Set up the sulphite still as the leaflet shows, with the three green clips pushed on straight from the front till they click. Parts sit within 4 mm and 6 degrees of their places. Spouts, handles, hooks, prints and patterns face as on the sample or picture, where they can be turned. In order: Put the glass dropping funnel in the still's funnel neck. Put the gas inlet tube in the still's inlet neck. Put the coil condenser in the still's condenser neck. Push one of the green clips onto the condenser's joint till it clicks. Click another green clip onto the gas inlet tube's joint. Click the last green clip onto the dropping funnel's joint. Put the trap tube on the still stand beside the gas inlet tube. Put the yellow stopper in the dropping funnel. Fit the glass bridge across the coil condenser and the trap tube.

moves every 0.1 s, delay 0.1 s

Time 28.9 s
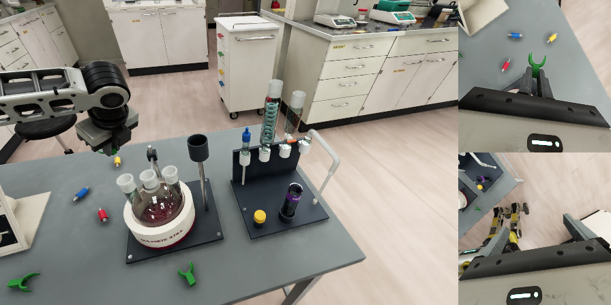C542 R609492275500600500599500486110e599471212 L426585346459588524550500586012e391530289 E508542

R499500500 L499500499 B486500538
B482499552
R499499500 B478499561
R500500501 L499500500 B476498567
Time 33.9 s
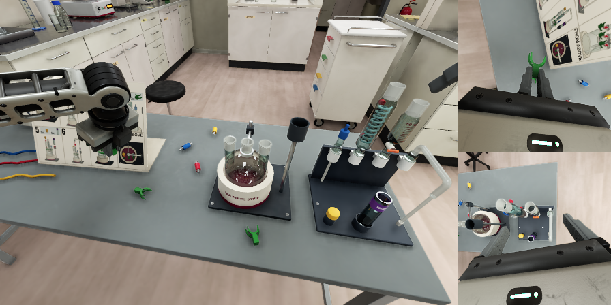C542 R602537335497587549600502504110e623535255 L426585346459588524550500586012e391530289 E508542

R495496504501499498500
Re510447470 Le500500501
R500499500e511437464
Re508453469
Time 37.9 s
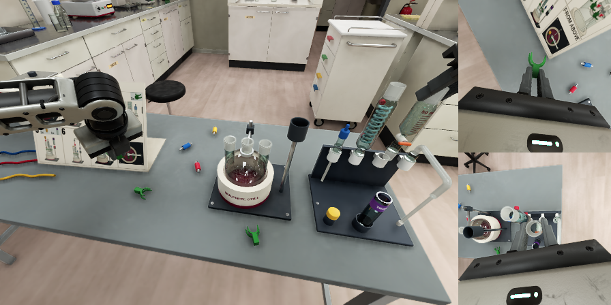C542 R594544337497586550600502503027e625521248 L431586342469588536576500565012e387531285 E508542

R453492477 L512503493500519499500
R448493486 L512503492500519499500
R446494492e486484525 L511503492500518500500
R446494497 L511504492499518500500
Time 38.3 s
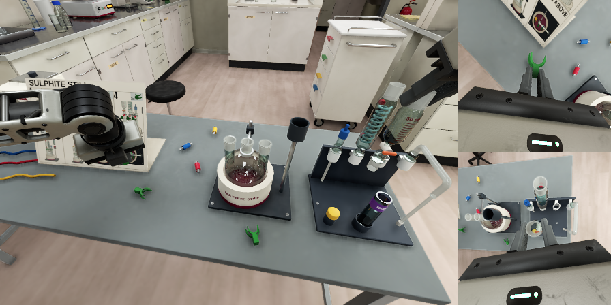C542 R573541328497586550600502503027e622516254 L437587339481588543591500541012e384531281 E508542

R446494500500500500500 L512503492499519500500
R446495502 L513503492500519500500
R446495503 L512503492500519500500
R446494503e465482532 L512503492500519500500e495497491
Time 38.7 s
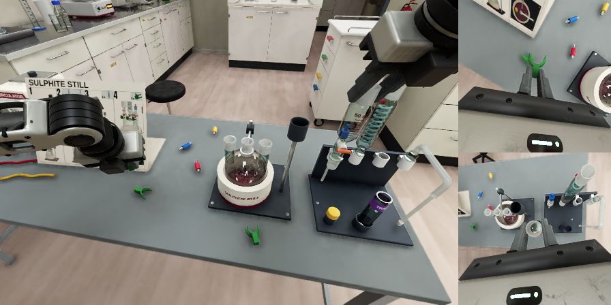C542 R550539328498587550600501503027e610509270 L442589335493588546599500514012e382532277 E508542

R446494503e462481529 L511502492500518499500
R446495504e458484528 L510502492500516499500
R447495507e456487526 L508502494500512500500
R448495511e453489523 L505502496500507500500
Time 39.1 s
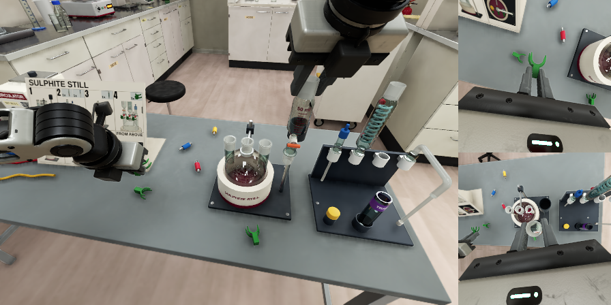C542 R526537330498587550600501503027e592502282 L447590332506588547599500488012e380531274 E508542

R450495518e452492520 L502501498500503500500
R454496525e453497517
R466497534e459500513
R480499540
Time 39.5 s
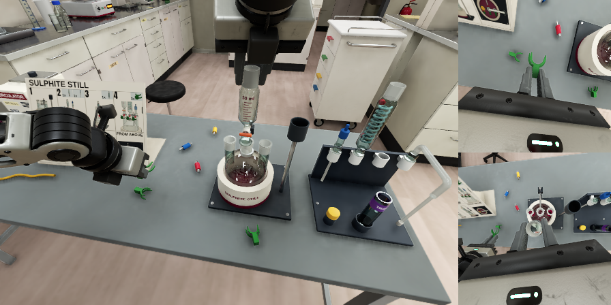C542 R505535339498587550600501503027e572500290 L448590331508588546599500483012e380531273 E508542

R491501536
R497504527
R500507515
R501509505
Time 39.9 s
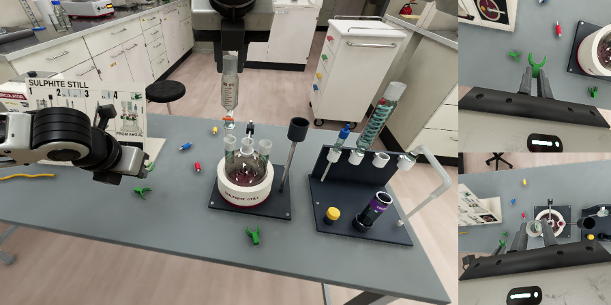C542 R500536353497587550600502503027e564503292 L448590331508588546599500483012e380531273 E508542

R501506501
hold
hold
R500500499
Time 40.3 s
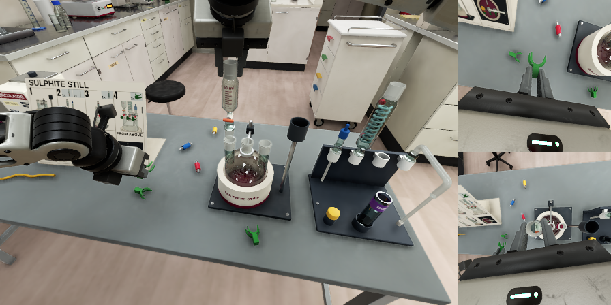C542 R501539353497586550600502503027e565504292 L448590331508588546599500483012e380531273 E508542

hold
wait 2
R500501500
R500503500500500499500
R500504500
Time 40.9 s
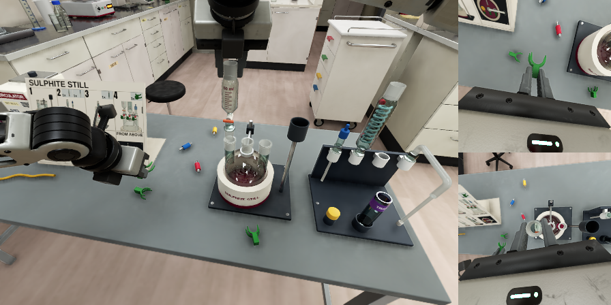C542 R501539353498587550600501503027e565505293 L448590331508588546599500483012e380531273 E508542

R500504499
R500505499
R500505500
R500505500
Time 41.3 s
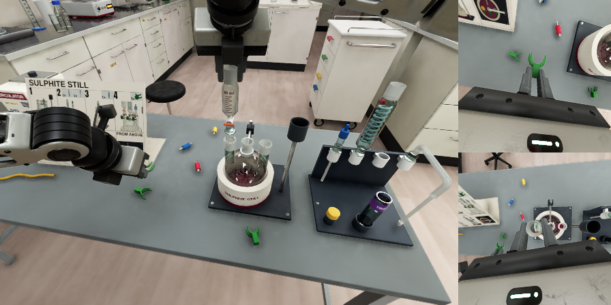C542 R501542353498586550600501503027e565506293 L448590331508588546599500483012e380531273 E508542

R500504499
R500504499
R500505500
R500505500
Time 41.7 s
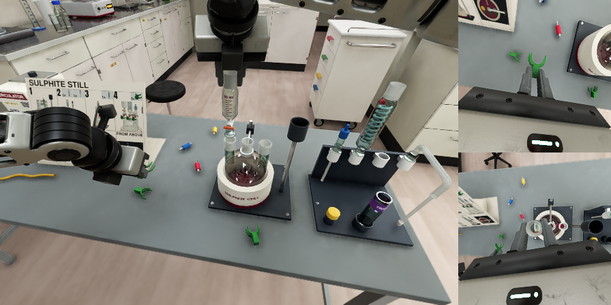C542 R501544353498586550600501503027e565507293 L448590331508588546599500483012e380531274 E508542

R500504500
R500504500
R500505500
R500505500
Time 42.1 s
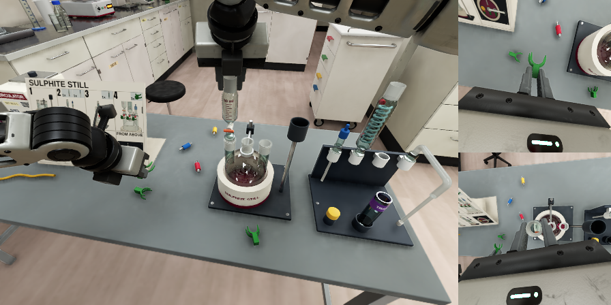C542 R501546353498587550600501503027e566508294 L448590331508588546599500483012e380531273 E508542

R500504499
hold
hold
hold
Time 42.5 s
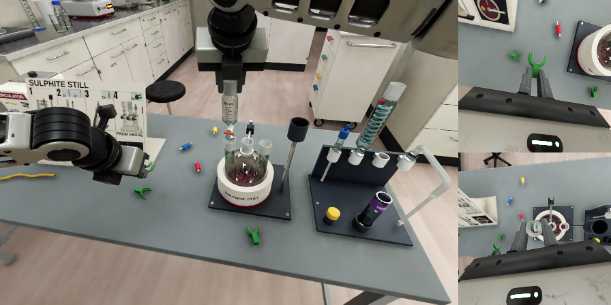C542 R501547353498586551600501503027e566508294 L448590331508588546599500483012e380531274 E508542

R500501500499500500512
hold
hold
hold
R500500500
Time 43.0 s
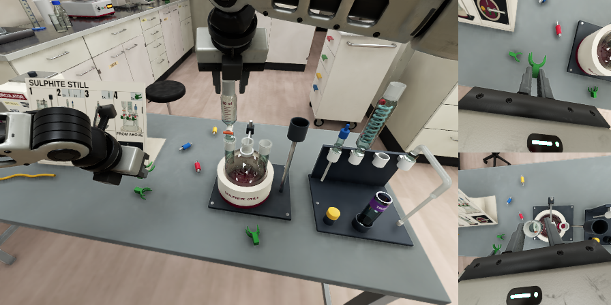C542 R501548353498587550600501503039e566509294 L448590331508588546599500483012e380531274 E508542

hold
hold
R500494497e501493497
R501487493
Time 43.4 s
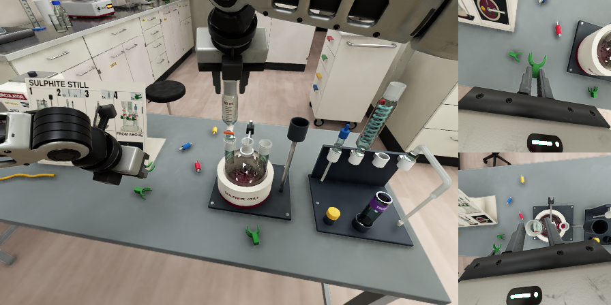C542 R501547353498587550600501503039e566507293 L448590331508588546599500483012e380531273 E508542

R502482489
R504481486501501500497
R513486482502502500500
R524493478503504500500
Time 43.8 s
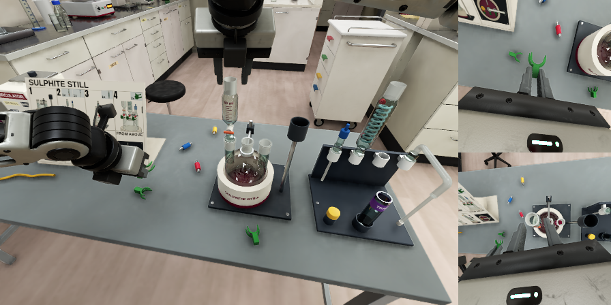C542 R503539347499586551600501501036e570503291 L448590331508588546599500483012e380531273 E508542

R536500475504506500500
R543505474506507499500e542497484
R547510477506508499500e543500481
R549515482506508499500e541507481
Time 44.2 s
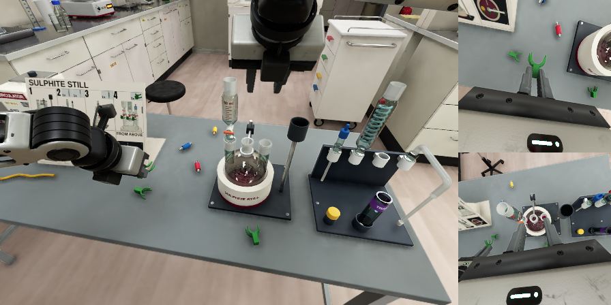C542 R521541336505581558600500491036e588502284 L448590331508588546599500483012e380531274 E508542

R550520491506509498500e539511481
R550523498507509498500e535514481
R548526505507509498500e531518483
R546528511506508498500e526520485
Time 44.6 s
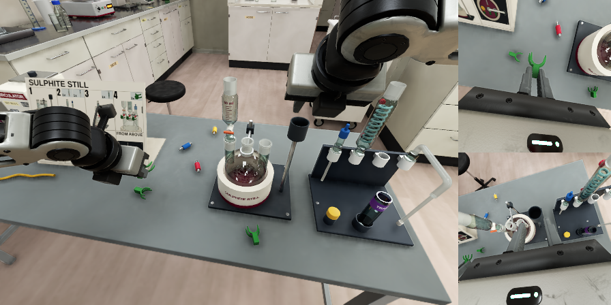C542 R543551334515574566598500478036e603509276 L448590331508588546599500483012e380531274 E508542

R544530515506508498500e522522487
R542530518506508498500e519521488
R538528519505507498500e515519490
R533526518505506498500e510515493
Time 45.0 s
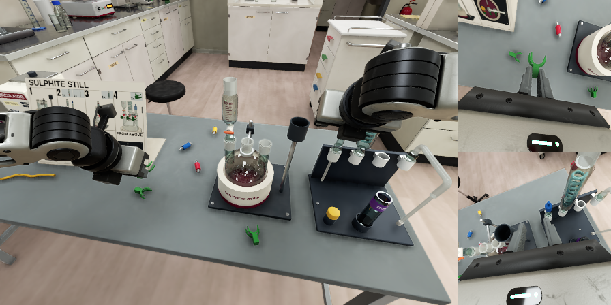C542 R561564342524568569595500467036e612518271 L448590331508588546599500483012e380531273 E508542

R526522515504504499500
R519517514503503499500
R514516515
R509516517
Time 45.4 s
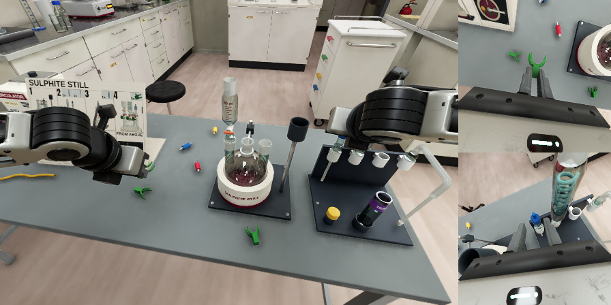C542 R570572349529564571593500463036e613523270 L448590331508588546599500483012e380531274 E508542

R506514515
R505510511
R503505506
hold
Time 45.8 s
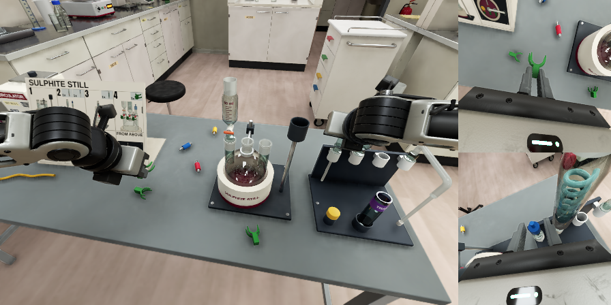C542 R573577354529564571593500463036e612525272 L448590331508588546599500483012e380531274 E508542

R499500500
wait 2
R500500500
R500500500500500500464
hold
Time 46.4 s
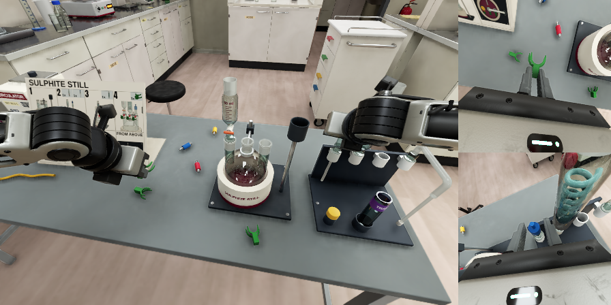C542 R572577354529564571593500463033e612525272 L448590331508588546599500483012e380531274 E508542

hold
hold
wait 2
R500493500
R500485500
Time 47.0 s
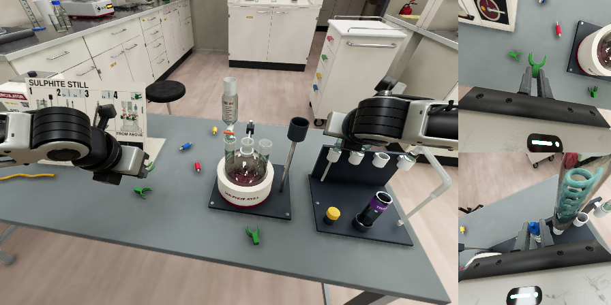C542 R572577354529564571593500463019e612525271 L448590331508588546599500483012e380531274 E508542

R500474500
R500466500e501484496
R500461500e501481495
R501460500e500481495
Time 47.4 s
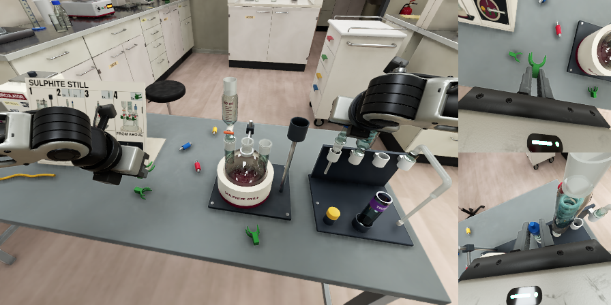C542 R572565354528564571593500463019e613519270 L448590331508588546599500483012e380531274 E508542

R501461500e499484496
R499463501e498484497
R494468502
R487474505
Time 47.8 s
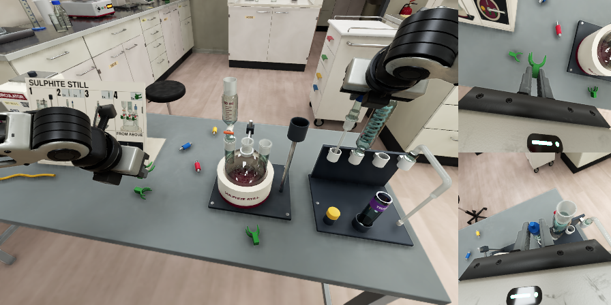C542 R572548354528564571593500463019e612512269 L448590331508588546599500483012e380531274 E508542

R473480510
R460484514
R451486512e463486527
R449486507e461484523
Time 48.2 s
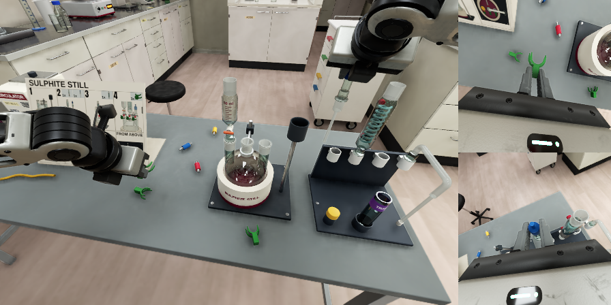C542 R559540358529565571593500463019e599507279 L448590331508588546599500483012e380531274 E508542

R449486498
R450487491
R454487485
R459489481
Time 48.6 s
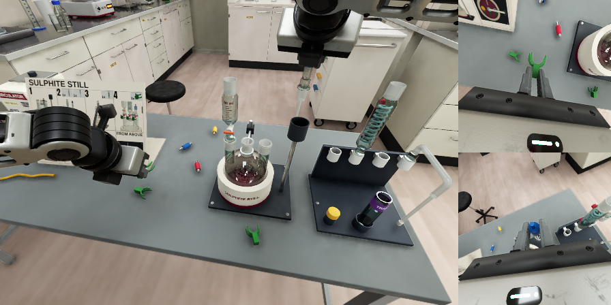C542 R537534357529564571593500463019e584501286 L448590331508588546599500483012e380531274 E508542

R468494483e478490504
R479500489
R490505495
R497509498
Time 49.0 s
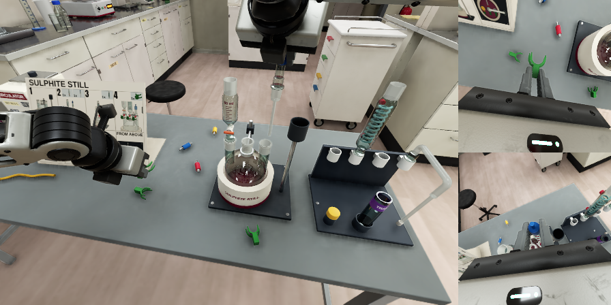C542 R524532350529564571593500463019e577499287 L448590331508588546599500483012e380531274 E508542

hold
hold
hold
hold
hold
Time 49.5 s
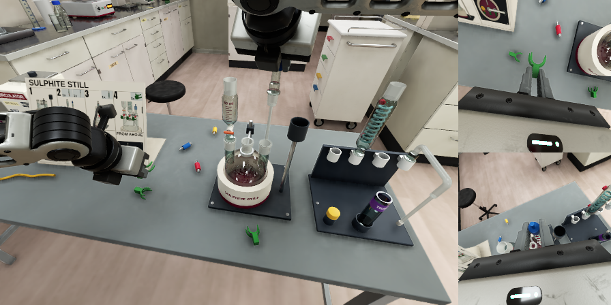C542 R524534350529564571593500463019e577500288 L448590331508588546599500483012e380531273 E508542

R501500501
hold
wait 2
R500507500
R500514501
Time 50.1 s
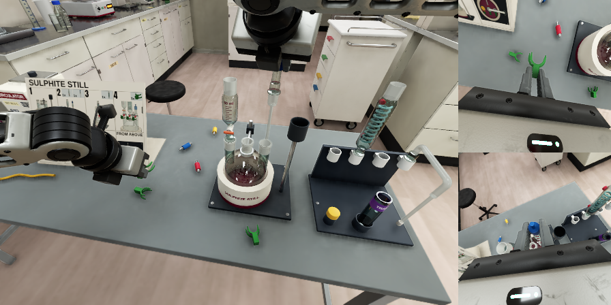C542 R524534350529564571593500463019e577500288 L448590331508588546599500483012e380531274 E508542

R500521501499500501500
R499525500
R500527500500500500500
R500528500e500510504
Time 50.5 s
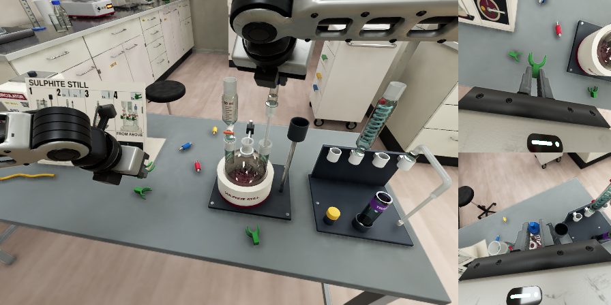C542 R524544351528565570593500463019e577505290 L448590331508588546599500483012e380531274 E508542

R500528499e499510504
R500527499e499511504
R500522500
R499516500
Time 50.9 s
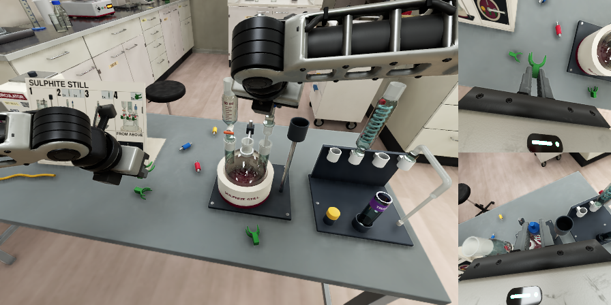C542 R524556351528565571593500463019e577510292 L448590331508588546599500483012e380531273 E508542

R499508500
R500502500
hold
hold
hold
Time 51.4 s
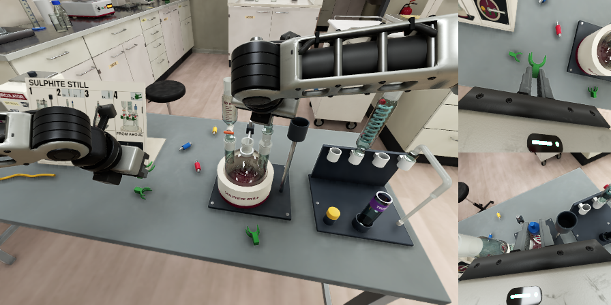C542 R524559351528565571593500463019e577511292 L448590331508588546599500483012e380531273 E508542

R500501500
R500503500
R500505500
R500505500
R500505500
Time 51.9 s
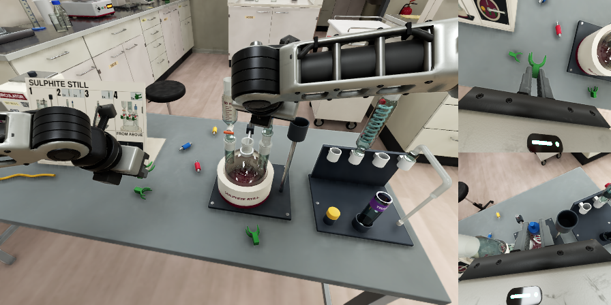C542 R524561351528565570593500463019e577512292 L448590331508588546599500483012e380531273 E508542

R500505500
R500505500
R500505500
R500505499
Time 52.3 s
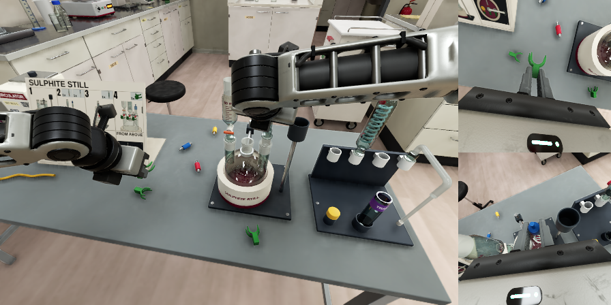C542 R524563351528565571593500463019e577513293 L448590331508588546599500483012e380531274 E508542

R500505499
R500505500
R500505500
R500505500
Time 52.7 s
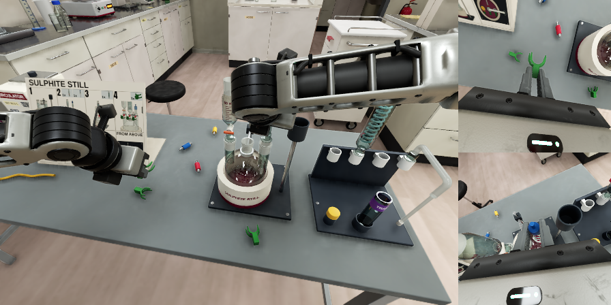C542 R524566351528565570593500463019e577515293 L448590331508588546599500483012e380531273 E508542

R500505500
R500505500
R500504500
R500503500
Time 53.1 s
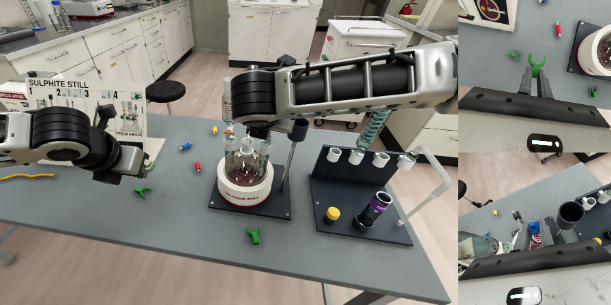C542 R524568351528565571593500463019e577516293 L448590331508588546599500483012e380531274 E508542

hold
hold
R500500500500500500500
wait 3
R500500500500500500514
hold
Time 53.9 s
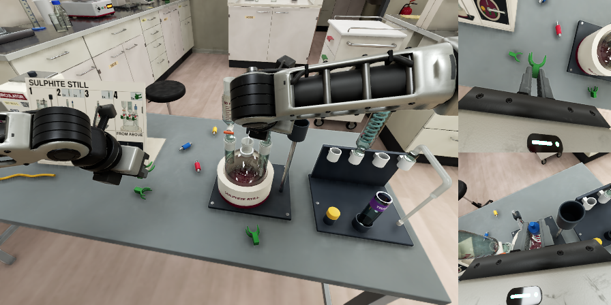C542 R524568351528565571593500463020e576516294 L448590331508588546599500483012e380531274 E508542

hold
hold
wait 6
R498497495
R496492490
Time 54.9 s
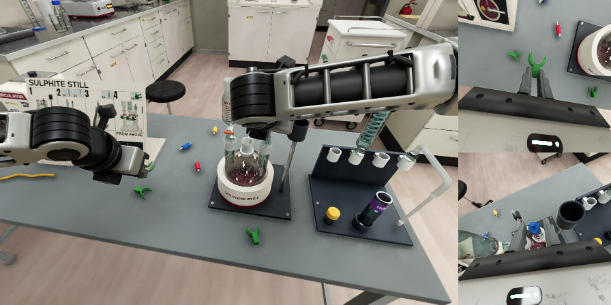C542 R524567350528565571593500463033e576516293 L448590331508588546599500483012e380531273 E508542

R495487485499500500500
R497483483499500500512
R507479484498499501500
R519476486496498502500
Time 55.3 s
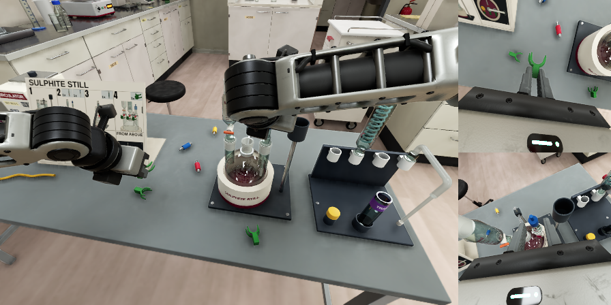C542 R524560343528566570593500463045e579512292 L448590331508588546599500483012e380531273 E508542

R531472487495497502500e537484479
R539470488494496502500e543485473
R543471491493496502500e546491469
R546474494492496502500e542497468
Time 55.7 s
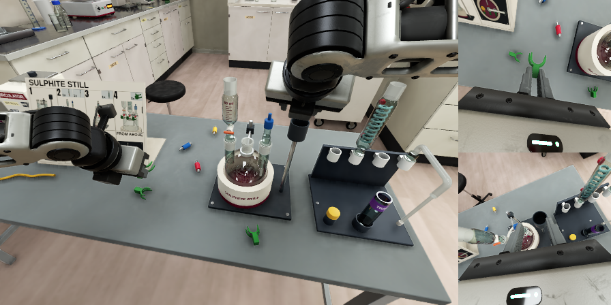C542 R540547338521573565595500469045e597506281 L448590331508588546599500483012e380531274 E508542

R548478498492495502500e539502467
R550482502493495502500e534505468
R551487506493496502500e528507471
R551492509492496502500e522509476
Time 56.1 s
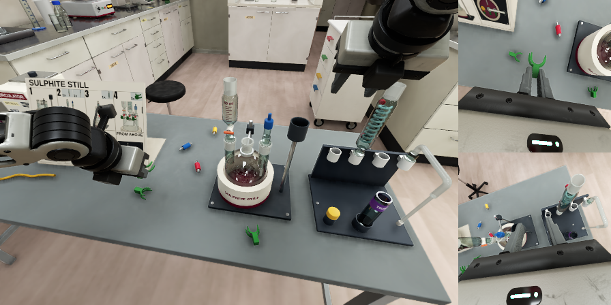C542 R561539338514580558597500476045e612508267 L448590331508588546599500483012e380531274 E508542

R550497512493496501500e516509482
R546502514494496501500
R537506514495497501500
R527509513496498500500
